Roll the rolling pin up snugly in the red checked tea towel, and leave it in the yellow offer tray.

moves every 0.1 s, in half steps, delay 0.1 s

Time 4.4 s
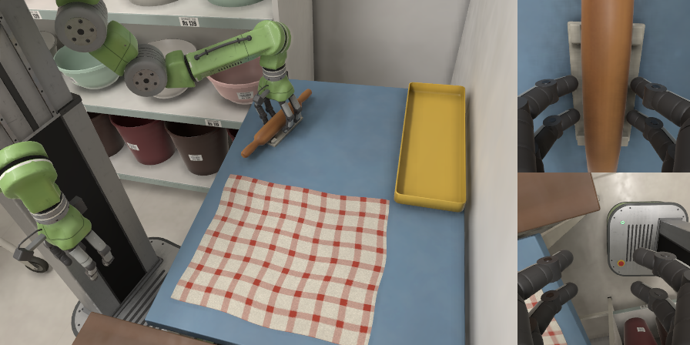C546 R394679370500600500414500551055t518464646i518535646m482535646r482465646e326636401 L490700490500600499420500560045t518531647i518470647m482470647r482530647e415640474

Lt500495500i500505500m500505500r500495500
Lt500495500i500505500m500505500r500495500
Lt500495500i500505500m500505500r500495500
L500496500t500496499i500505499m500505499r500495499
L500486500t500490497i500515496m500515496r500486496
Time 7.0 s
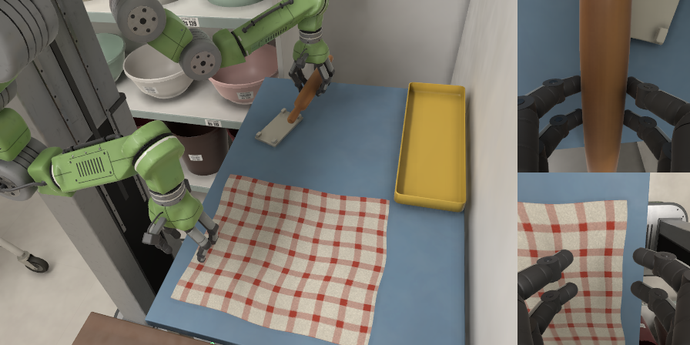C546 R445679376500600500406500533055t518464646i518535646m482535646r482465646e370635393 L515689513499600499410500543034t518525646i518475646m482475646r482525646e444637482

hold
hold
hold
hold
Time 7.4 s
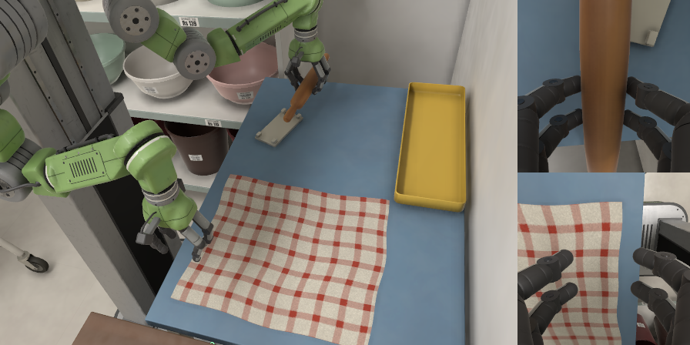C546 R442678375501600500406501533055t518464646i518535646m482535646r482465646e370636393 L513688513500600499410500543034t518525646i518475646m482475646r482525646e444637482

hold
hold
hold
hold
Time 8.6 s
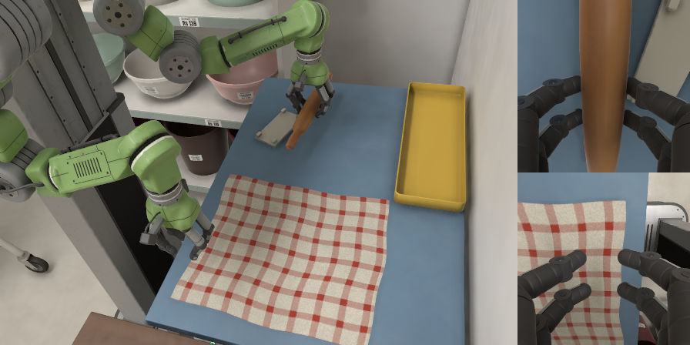C546 R443679375500600500406500533026t518478645i518520645m482520645r482480645e371636393 L512689482500600500409500540034t518525646i518475646m482475646r482525646e435636478

Rt500499501i500503502m500503502r500497502 L469502385
L463500386498498500500e484498507
L457500389498498500500e488500508
L452500390498496500500e494498509
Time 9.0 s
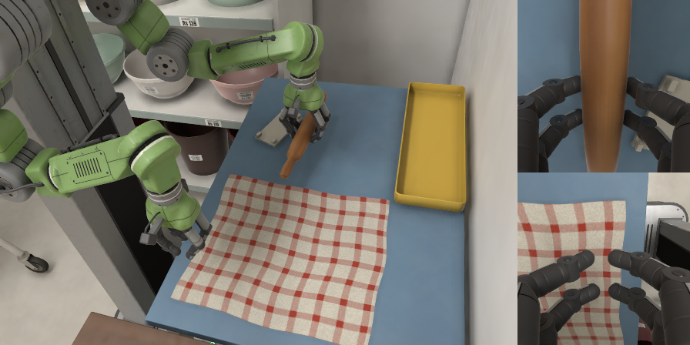C546 R443679375500600500406500533024t518479646i518519646m482519646r482481646e371636393 L505689458501600501408500539034t518525646i518475646m482475646r482525646e431635480

L450500392498496502500e503496505
Rt500499500i500501500m500501500r500499500 L450500390498496502500
L452500390
L450500392498498502500
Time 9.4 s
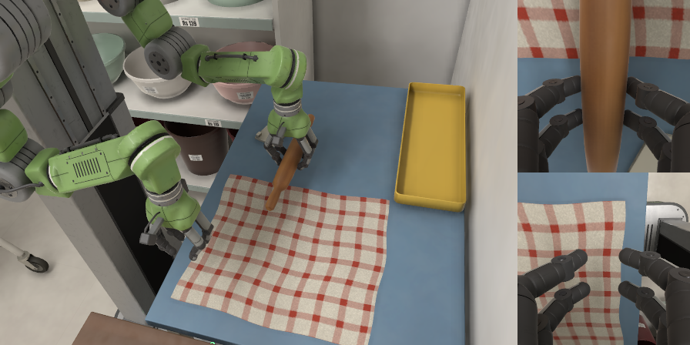C546 R443679375500600500406500533029t518477646i518523647m482523647r482478647e371636393 L495689435501600501407500536034t518525646i518475646m482475646r482525646e433634480

L450500392498496502500
L452500390
L452500390498498500500
L452500392498498500500
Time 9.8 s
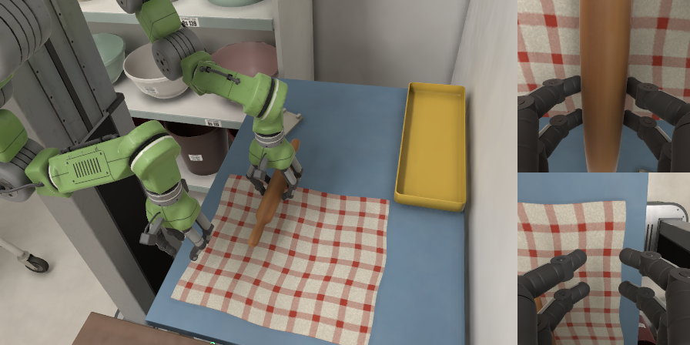C546 R443679375500600500406500533030t518477646i518523647m482523647r482477647e371636393 L485690413500600501406500535034t518525646i518475646m482475646r482525646e439633472

L458506405498496502500
L466516425
L479530456
L491540480
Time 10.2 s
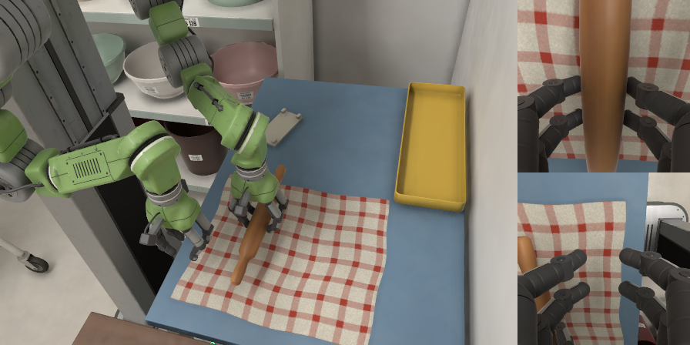C546 R443679375500600500406500533030t518477646i518523647m482523647r482477647e371636393 L477693395500600501406500533034t518525646i518475646m482475646r482525646e443632463

L496542497
L500536500
L500522502
hold
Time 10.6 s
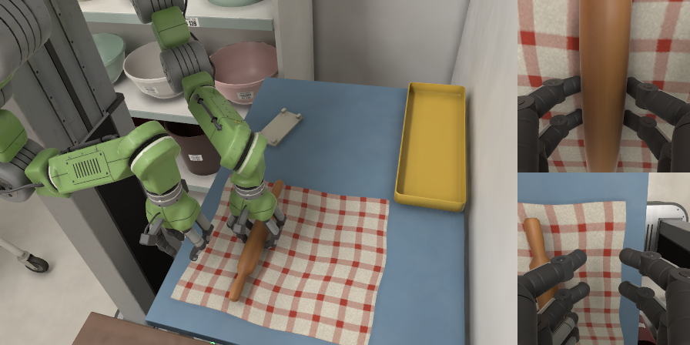C546 R443679375500600500406500533030t518477646i518523647m482523647r482477647e371636393 L476701394500600501406500533034t518525646i518475646m482475646r482525646e443634463

hold
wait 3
R500498502
L500496502
hold
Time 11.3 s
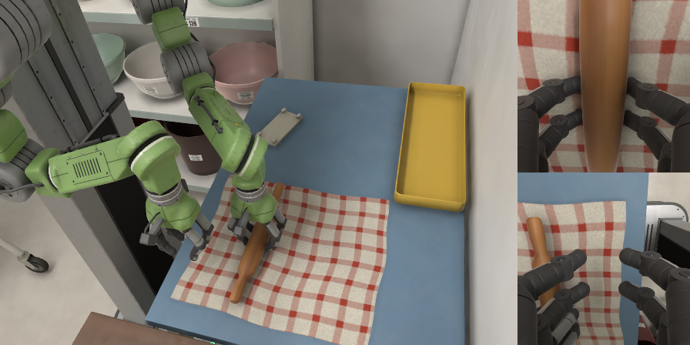C546 R443678375500600500406500533030t518477646i518523647m482523647r482477647e371636393 L477701394500600500406500533034t518525646i518475646m482475646r482525646e443634463

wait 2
L498500502t500492498i500513496m500513496r500488497
Lt500499500i500501500m500501500r500499500
Lt500501500i500499500m500499500r500501500
Lt500501500i500498500m500499500r500501500
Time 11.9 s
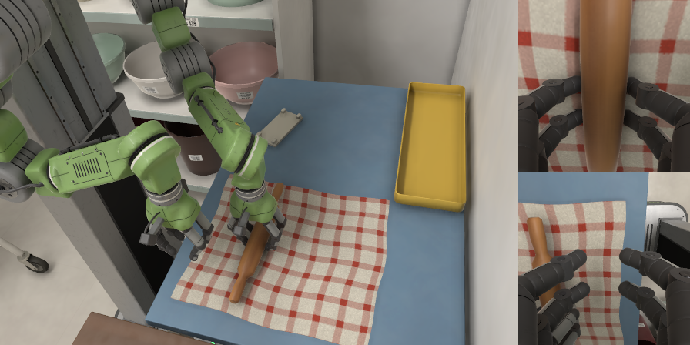C546 R443678375500600500406500533030t518477646i518523647m482523647r482477647e371636393 L476701394500600500406500533037t518526647i518473647m482474647r482526647e443634463

Lt500502500i500498500m500498500r500502500
L500498502t500502500i500498500m500498500r500502500
Lt500509500i500493500m500492500r500508500
Li500492500m500492500r500508500
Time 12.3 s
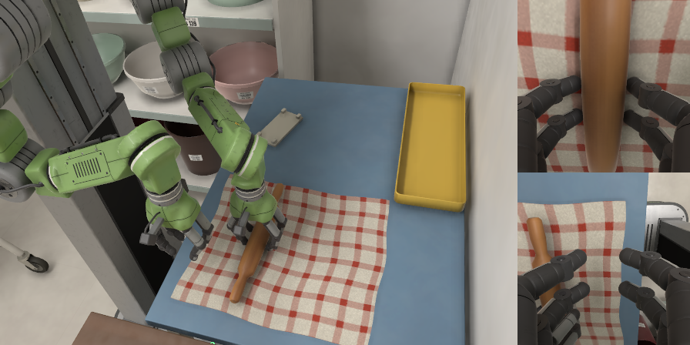C546 R443678375500600500406500533030t518477646i518523647m482523647r482477647e371636393 L476701394500600500406500533041t518528647i518471647m482471647r482528647e443634463

hold
hold
hold
Lr500501500
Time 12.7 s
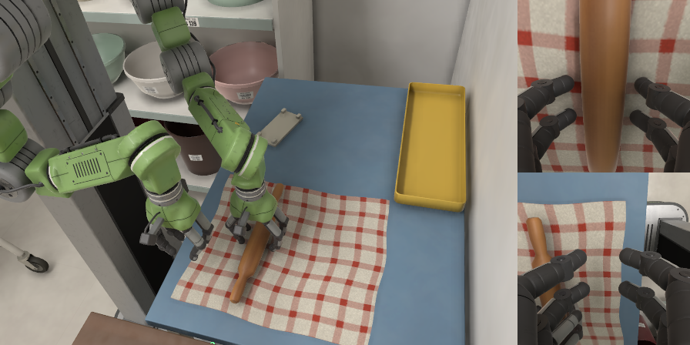C546 R443678375500600500406500533030t518477646i518523647m482523647r482477647e371636393 L476701394500600500406500533056t518536647i518464647m482464647r482536647e443634463

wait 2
L500496500
hold
L500496502
hold
R499504504 L500486502e500502500
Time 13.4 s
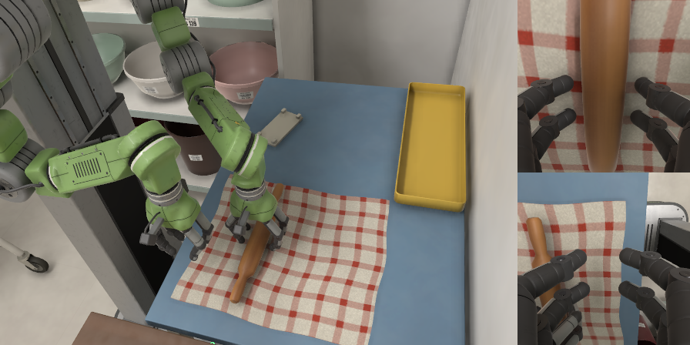C546 R443678375500600500406500533030t518477646i518523647m482523647r482477647e371636393 L476701394500600500406500533056t518536647i518464647m482464647r482536647e443634463

R499510508 L500466500
R496518510 L497450508t500494500i500506500m500506500r500494500
R496522511 L491442519t500488500i500511500m500511500r500489500
R495530515 L481452541t500488500i500512500m500512500r500488500
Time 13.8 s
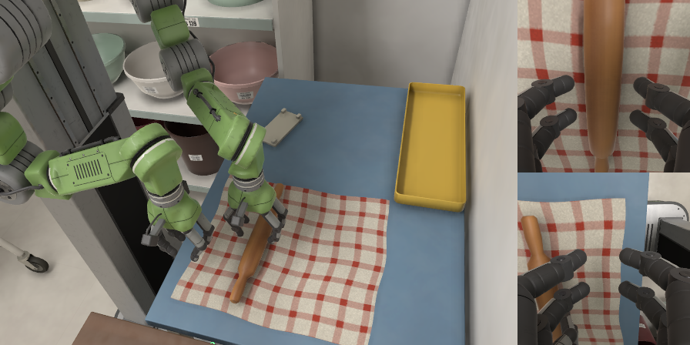C546 R443682377500600500406500533030t518477646i518523647m482523647r482477647e369637392 L476692395500600500406500533047t518531647i518468647m482468647r482532647e442632465

R495536517 L468476567t500496499i500505499m500505499r500495499
R495536517 L458496590t500491497i500514496m500514496r500486496
R497534518500498500500 L454502598t500499500i500501500m500501500r500499500
R497530516e495500493 L452508591t500493499i500509498m500509498r500492498e456500590
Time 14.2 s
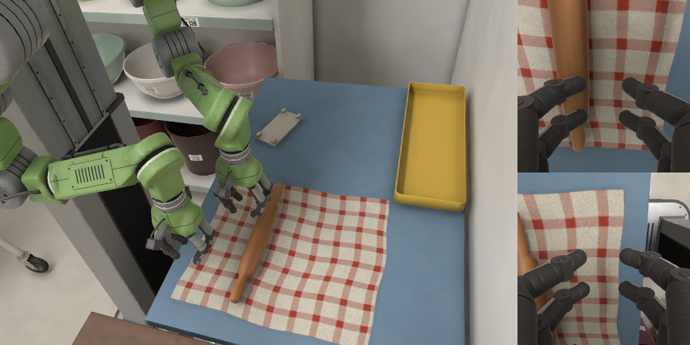C546 R442690380500600500406500533030t518477646i518523647m482523647r482477647e366637390 L468688412500600499406500533025t518521645i518480645m482480645r482520645e434631481

R496524511e497498495 L445518580t500502502i500497502m500497502r500503502e463500583
R497518508 L447524558t500502501
R499514506 L456526533
R499510504 L471520513
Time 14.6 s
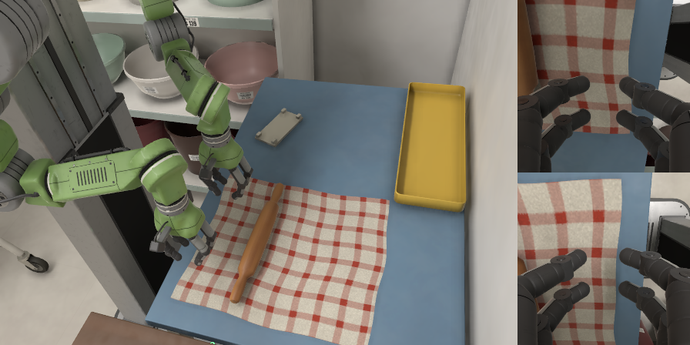C546 R441694382500600500405500532030t518477646i518523647m482523647r482477647e365637388 L458693424500600500406500533029t518523647i518478647m482478647r482522646e428631495

hold
L498502500
L500500500
hold
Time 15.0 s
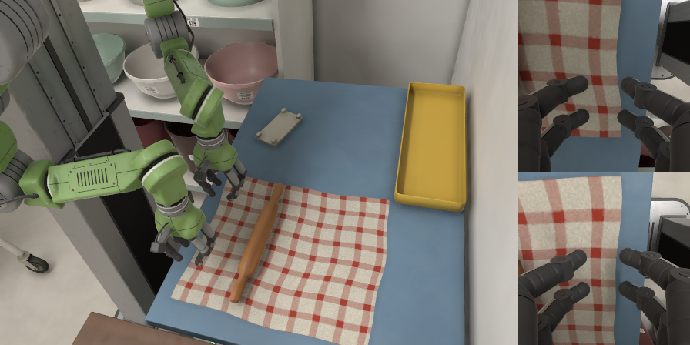C546 R441694382500600500405500532030t518477646i518523647m482523647r482477647e365637388 L456694425500600500406500533030t518523647i518477647m482478647r482522647e428631496

hold
hold
L500500498
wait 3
R504516501e502490500 L504518501e500494498
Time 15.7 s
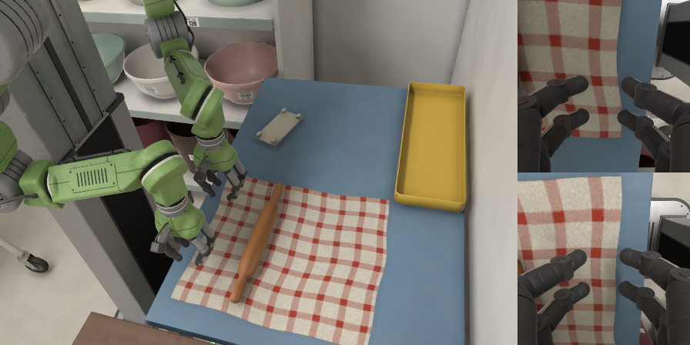C546 R441694382500600500405500532030t518477646i518523647m482523647r482477647e365637388 L456694424500600500406500533030t518523647i518477647m482478647r482522647e428631496

R506534499e504494501 L506536499e501500496
R506540499e506500501 L506542499e501506496
R506536499e502502500 L504538499e501514496
R504528499e502506500 L502530500e500506498
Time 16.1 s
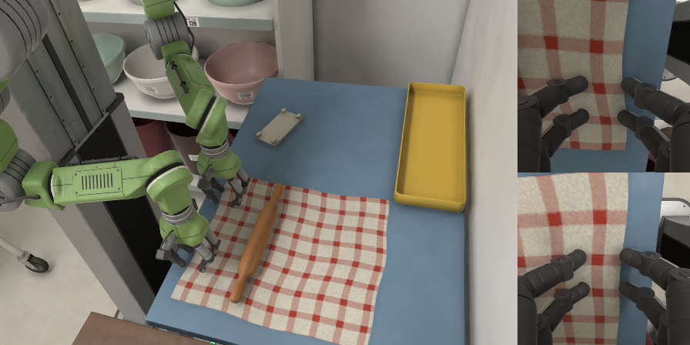C546 R443702382500600500405500532030t518477646i518523647m482523647r482477647e366636388 L457702424500600500406500533030t518523647i518477647m482478647r482522647e428632495

R502522500t500502500i500497500m500497500r500503500e500504500 L502522500t500497500i500503500m500503500r500497500e500508500
R502512498t500505500i500494500m500494500r500506500 L502512500t500495500i500505500m500505500r500495500
R504508499i500495500 L504510501t500495500i500499500r500496500
R504508499t500505500i500495500m500495500r500505500 L506510501t500495500i500499500m500505500r500496500
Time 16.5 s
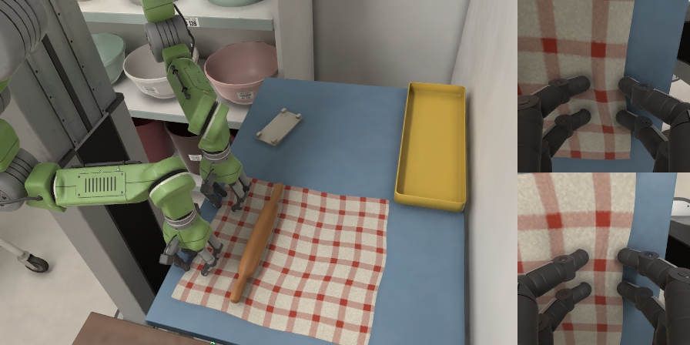C546 R443704382501600500405501532022t518481646i518519646m482519647r482481647e367637388 L458704424500600500406501533023t518519647i518480646m482481646r482519646e428633494

R504508499t500505500i500495500m500495500r500505500 L506510501t500495500m500505500r500496501
R507508497t500505500m500495500r500505500 L506510501t500495500
R507508497t500505500i500496500m500495500 L508510499t500495500m500504501r500497501
R506508499t500505500i500496500m500495500r500504500 L508510499t500495500m500504501r500496501
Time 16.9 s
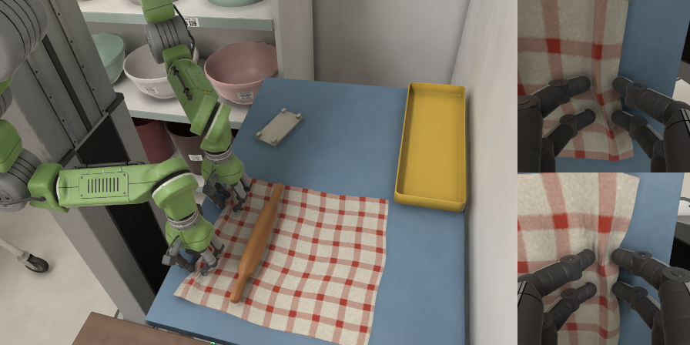C546 R445704381501600500405500532012t518487646i518514646m482514647r482486646e368638388 L459704423500600500406500533018t518514647i518480646m482486646r482515646e428633493

R506508499t500504500m500495500r500504500 L508510499t500495500m500504501r500496501
R507508497t500504500i500496500m500495500r500504500 L508510501t500495500m500504501r500496501
R507508497t500504500m500495500r500504500 L506510501t500495500m500504501r500496501
Rt500504500i500497500m500495500 L504510501t500495500m500504501r500496501
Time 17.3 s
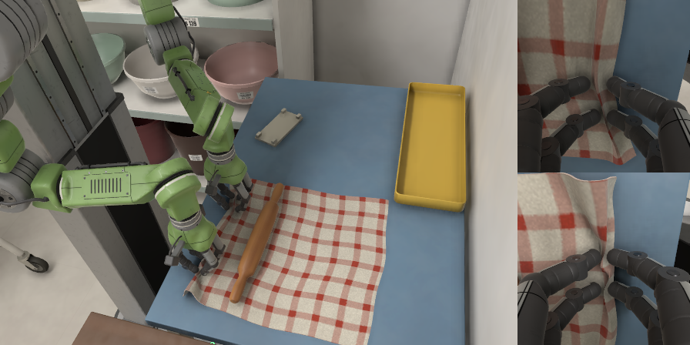C546 R446704381500600500405500532002t518492646i518510646m482511647r482490646e370638388 L460704423500600500406500533013t518508647i518479646m482491646r482510646e429633492

Rt500504501i500497501m500495500r500504501 Lt500494499m500505500r500496500
Rt500504501i500496501m500495500 Lt500494500m500505500r500501500
Rt500500499i500495500m500494500r500505500 L501512504500498500500t500496498i500505499m500506497r500494498
Rt500500499i500499499m500493499r500506499 Lt500489494i500518494m500519491r500481492
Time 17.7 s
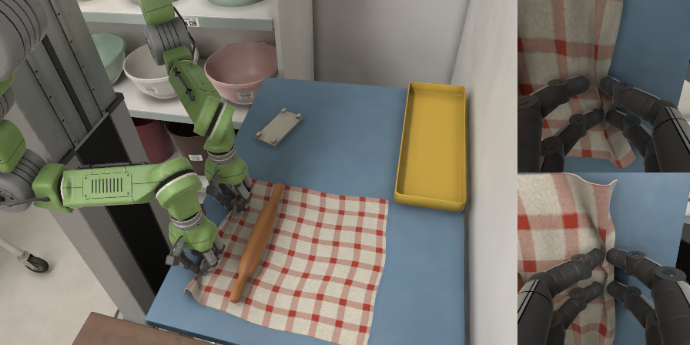C546 R446703381501600500405501532001t518493648i518510648m482510648r482492647e370638388 L461703423501600500405501532007t518502647i518479646m482493647r482510647e429633492

Rt500500499m500492499r500504499 Lt500482488i500529487m500529482r500470483
Rt500507497i500492496m500490495r500509496 Lt500481488i500529486m500532480r500467481
Rt500515493i500479490m500478488r500521489 Li500527486
Rt500522488i500469482m500468480r500531481
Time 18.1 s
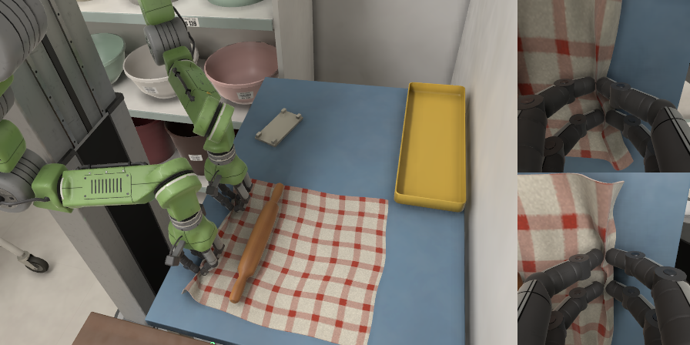C546 R446704381501600501405500532000t518493647i518509646m482509647r482493647e370638389 L461704423501600500405501532000t518500645i518485645m482494646r482509646e429633492

Rt500524486i500467480m500466478r500533479
Rm500466479r500532480
R500508498t500523487 L502508502
R507494495 L508494501
R516474493 L517474497500502500500
R528454491500502500500 L528454491500502500500
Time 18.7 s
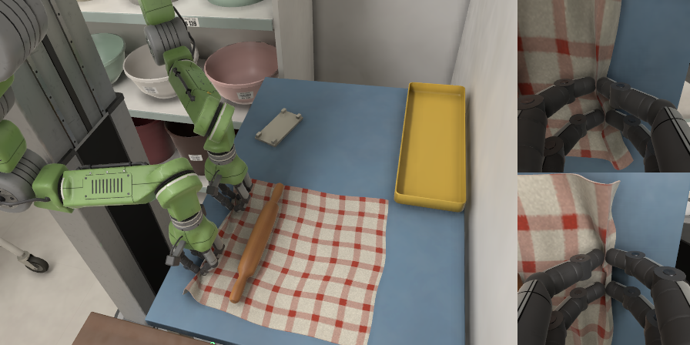C546 R447703380500600500405500532000t518494647i518509646m482509647r482493646e371639389 L461703423500600500405500532000t518500645i518485645m482494646r482509646e429633492

R535442488 L537442488
R541442485 L543442485
R548448482 L549448484
R556460481 L556460481
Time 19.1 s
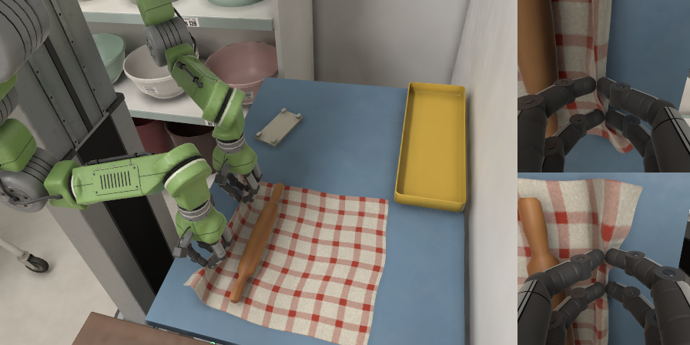C546 R454691378500600500406500533000t518494646i518509646m482509647r482493646e381639388 L469691420500600500406500533000t518500645i518485645m482494646r482509646e431631485

R563472478 L563472478
R567488477 L567488477
R567500475 L569502476
R563516478 L563518477
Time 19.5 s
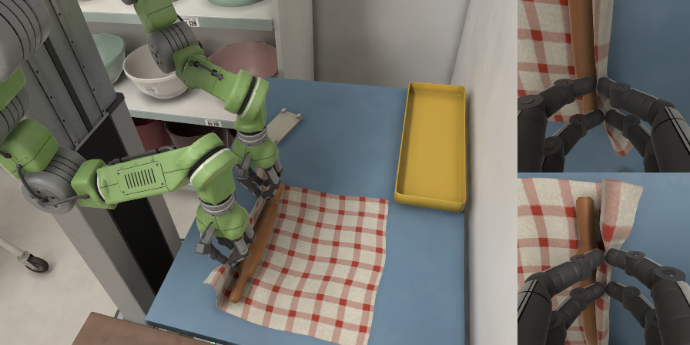C546 R468687373500600501406500533000t518494646i518509646m482509647r482493646e396640386 L483687415500600500406500533000t518500645i518485645m482494646r482509646e437631475

R558530480 L558532480
R543538485 L543538487
R526536492 L524538492
R509524497 L509526497
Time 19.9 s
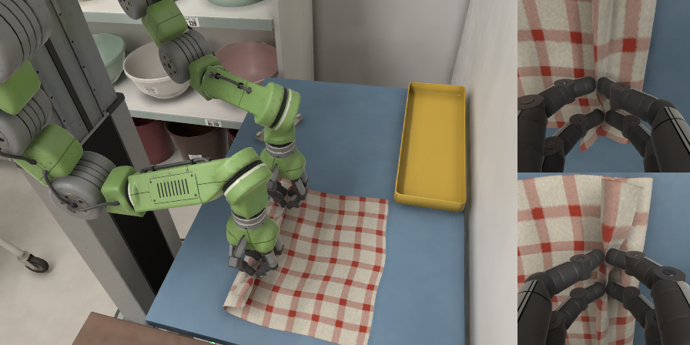C546 R479693369499600501406499533000t518494646i518509646m482509647r482493646e405642385 L494693411500600501406500533000t518500645i518485645m482494646r482509646e443633469

hold
R498500502
hold
L498502502
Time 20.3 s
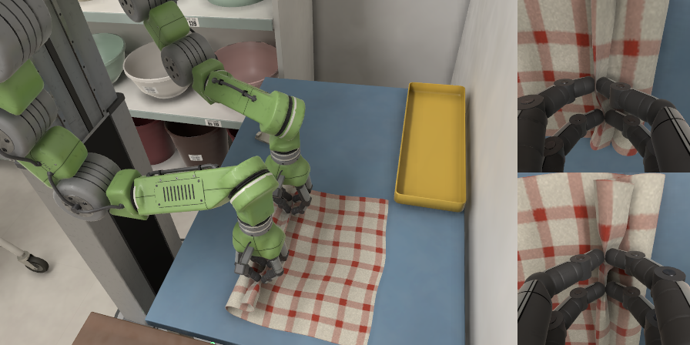C546 R479695369500600500406500533000t518494646i518509646m482509647r482493646e405643385 L495695411500600500406500533000t518500645i518485645m482494646r482509646e443633469

hold
R500500500t500522487i500468481m500468480r500530481 L500500500t500484490i500526487m500531481r500469482
R502498498t500512492i500479489m500479488r500519489 L502498500t500493495i500518493m500519489r500480489
R504498499t500497498i500498497m500498496r500500497 L504498499t500509500i500505499m500500497r500498497
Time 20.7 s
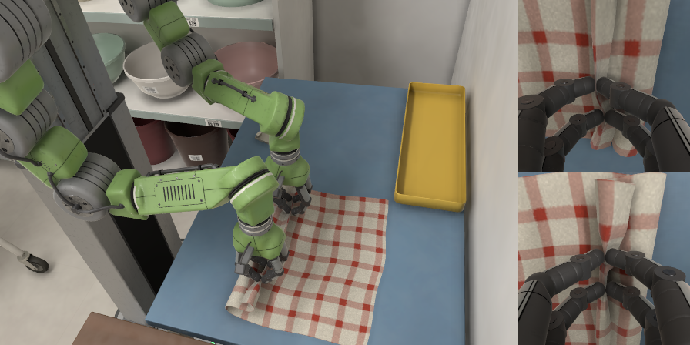C546 R480695369500600500406500533000t518494646i518509646m482509647r482493646e405643384 L495696411500600500406500533000t518500645i518485645m482494646r482509646e443633469

R506498499t500489500i500508500m500509499r500489500 L506500499t500518502i500497502m500489500r500508500
R508500499t500489501i500511501m500510500r500488501 L509500497t500518502i500495502m500487501r500510501
R509498497498500500500t500490502i500511502m500511502r500488502 L509496497t500512502i500493502m500488502r500511502
R506494499497500495500t500497500i500505501m500505501r500495501 L507492497499500496500i500497501m500495501r500505501
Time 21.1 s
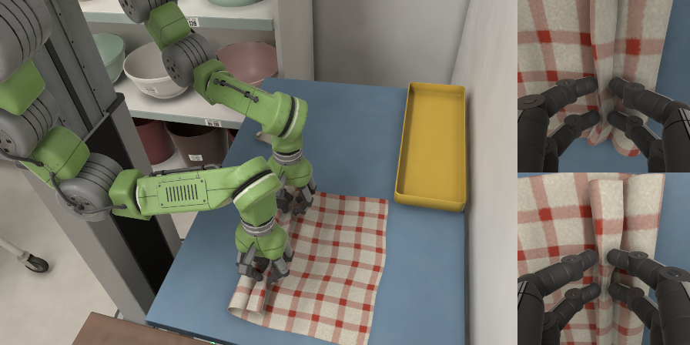C546 R482695368500600500406500533017t518483646i518515646m482516646r482484646e407643384 L497696411500600500406500533017t518517646i518484646m482484646r482515646e445633468

R502480500495500483500m500501501 L502482500493500483500m500499500
R496470501491500472500t500501500 L496470501489500472500t500499500
R487468504488500465500m500499500 L487468504488500465500
R481476507486500463500 L483474507488500463500
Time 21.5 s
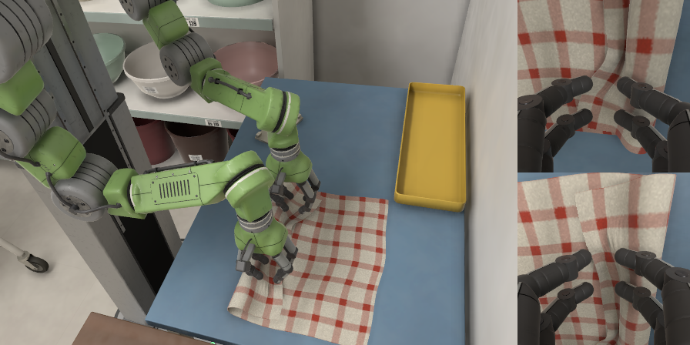C546 R483691368514599495407515533021t518482646i518518647m482518647r482481646e397643386 L497691410514599495407515532022t518519647i518482647m482481647r482519647e438634474

R478484508486500463500 L478484510488500463500
R476494510488500463500 L476492510486500463500
R474500512488500463500 L472500509486500463500
R470502511487500461500 L470502511488500463500
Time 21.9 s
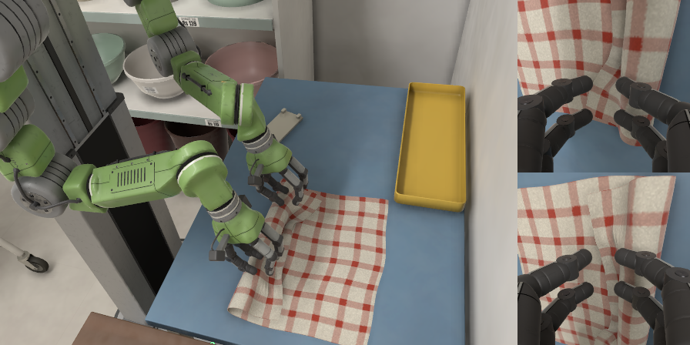C546 R479688369539591486414541530021t518482647i518518647m482518647r482481647e376641388 L493688412539591486414542530021t518518647i518482647m482481647r482519647e429635489

R468502511487500461500 L468502511488500463500
R470502511488500463500 L470502511488500463500
R474502510489500468500 L474502510489502468500
R483502507492500476500 L483502507492502476500
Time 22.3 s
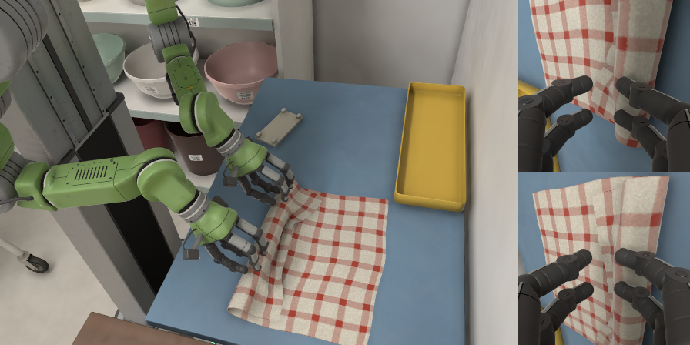C546 R473688371560577478428564525021t518482647i518518647m482518647r482481647e357634385 L488688414561576479428565525021t518518647i518482647m482481647r482519647e429635502

R491502505496500487500 L491500503494500487500
hold
R502500500500500498500
hold
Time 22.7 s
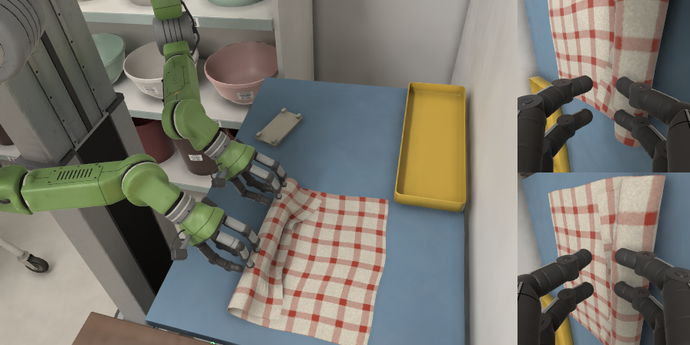C546 R471688372567571476433571523021t518482647i518518647m482518647r482481647e354632382 L486688414567570477434571523021t518518647i518482647m482481647r482519647e431635504

R500500500
hold
R500506500 L502506500
R504520499500502502500 L509520497500502502500
R515528495 L519528495500504502500
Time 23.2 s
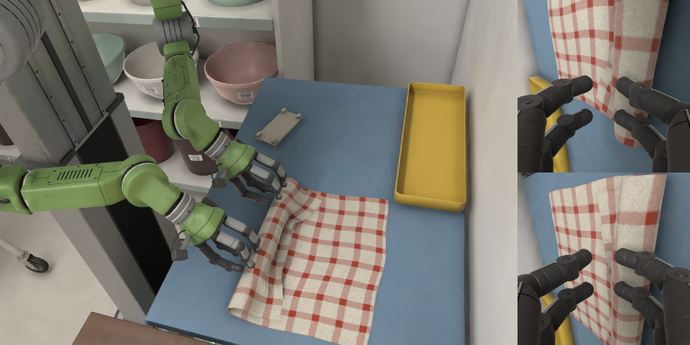C546 R471689372567571476434571524021t518482647i518518647m482518647r482481647e354632382 L486689414567570477434571523021t518518647i518482647m482481647r482519647e430635503

R537518486500502500500 L539518487
R557504477 L556504479500502500500
R568500473m500502501 L567500477
R572500474m500504501 L569502476t500505502
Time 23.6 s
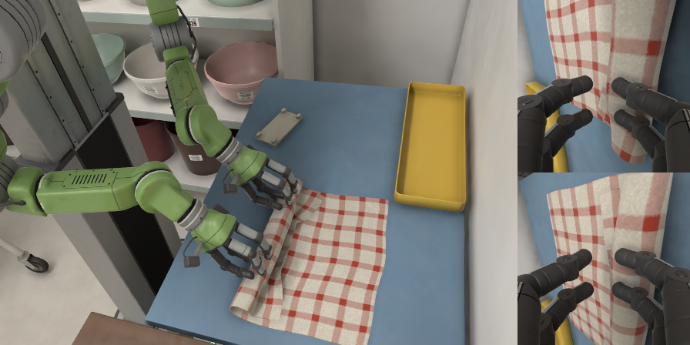C546 R480691368567570476434571525021t518482647i518518647m482514645r482481647e364638387 L495692411566571475434571524016t518514645i518482647m482481647r482519647e428637497

R574502474m500505502 L572502474t500506502
R572506474m500507502 L572504474t500506502
R570512474500500502500m500509503 L570508474t501506502
R570516474m500510503 L569512476
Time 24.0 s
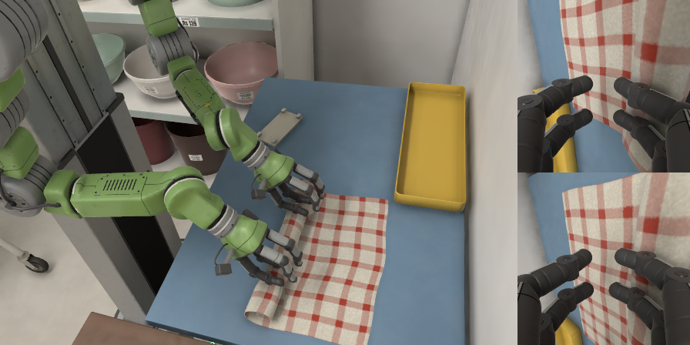C546 R495691363567571476434571525021t518482647i518518647m482513645r482481647e379644388 L510692406566571475433570524020t518518647i518482647m482481647r482518646e431640486

R568518473m500510503 L567514475
R565510475m500509502 L563508477
R557488477m500508501 L557490477
R535468486m500505500 L537472486t500501500
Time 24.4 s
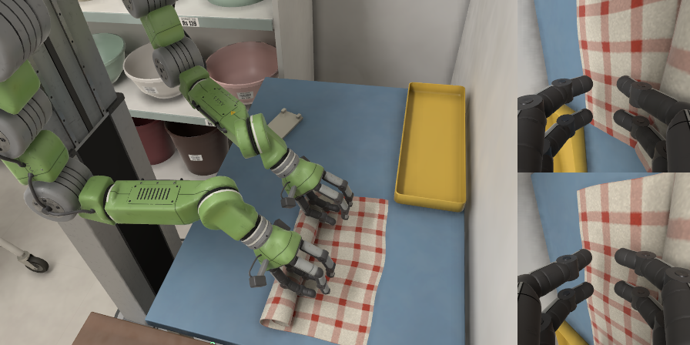C546 R509694358566571476433570525021t518482647i518518647m482521648r482481647e393646387 L524694401566571475433570525023t519520648i518482647m482481647r482518647e437640476

R487464506m500498499 L489464504t499499499
R437474525m500495499 L441472522t499497499
R408484537m500494499 L411484533
R409492535 L411492533
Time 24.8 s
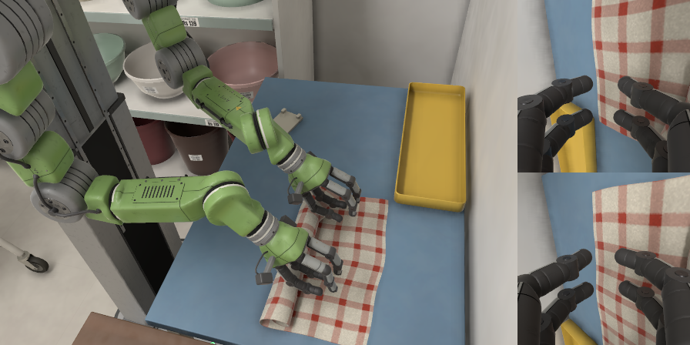C546 R504688359566571476433570525021t518482647i518518647m482521647r482481647e384644388 L520688402566571475433570525022t518519647i518482647m482481647r482518647e432639482

R430500526 L433498525
R459502515 L461502515
R483502505 L485502505
L498502502
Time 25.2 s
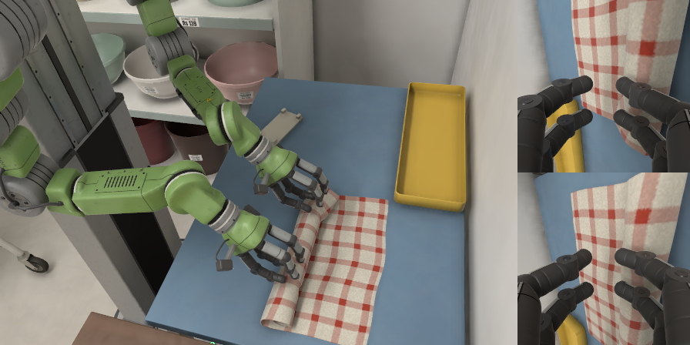C546 R491687364566571476433571524021t518482647i518518647m482518647r482481647e373641388 L507688407566571475434571525021t518519647i518482647m482481647r482518647e429638490

hold
R500500502
hold
hold
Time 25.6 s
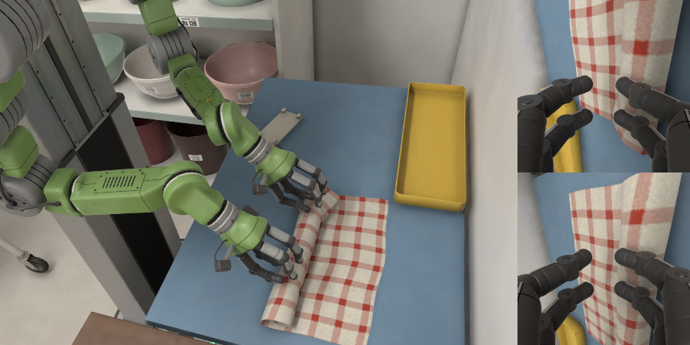C546 R491687364566571476433570524021t518482647i518518647m482518647r482481647e373641388 L507688407566571475434571525021t518518647i518482647m482481647r482518647e429638490

hold
hold
R500500498
hold
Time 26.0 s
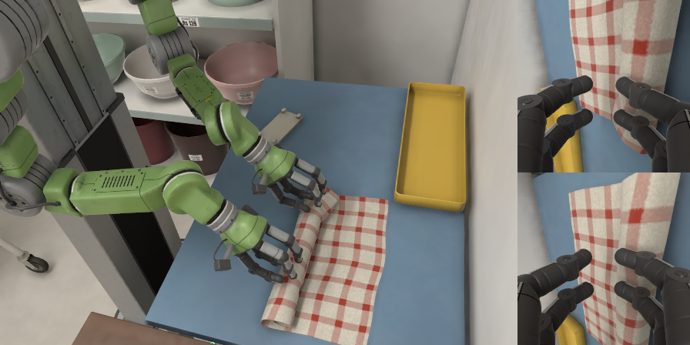C546 R491687364566571476433570524021t518482647i518518647m482518647r482481647e373641388 L507688407566571475434571525021t518518647i518482647m482481647r482518647e429638490

hold
hold
R493516505 L491516503
R493530505 L492530501
R517524495 L516522493
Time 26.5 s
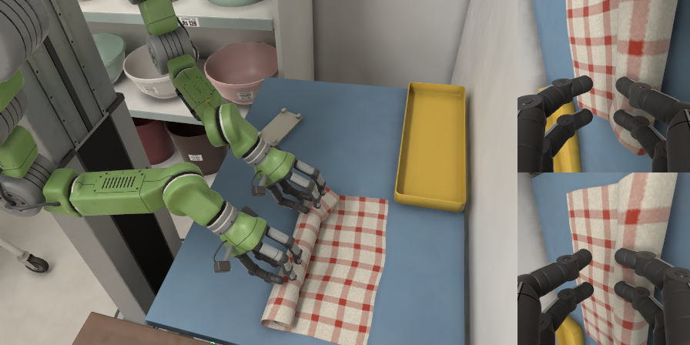C546 R490691365566571476433570524021t518482647i518518647m482518647r482481647e373641388 L506691407566571475434571525021t518518647i518482647m482481647r482518647e429639490

R546506484 L544506483
R565500477500502500500 L563502478
R572502474m500503501 L569504476t501503501
R572502472 L570504474t501505501
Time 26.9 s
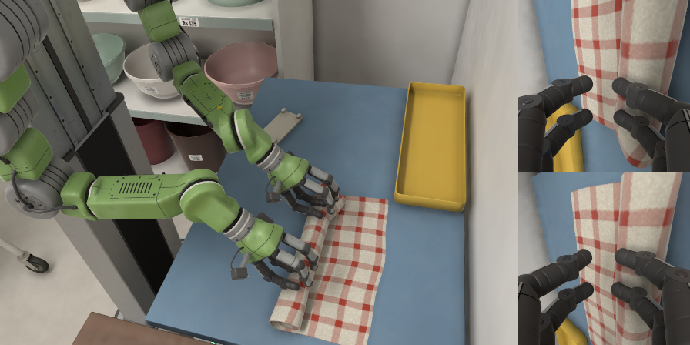C546 R502691360566571475434571525021t518482647i518518647m482514645r482481646e385645388 L517692403566571475434571524018t518515646i518482647m482481647r482518647e433640482

R570502474m500506502 L570502474
R568510473m500507502 L567504475t500504501
R568516473m500509502 L565512475
R568518473 L565514475
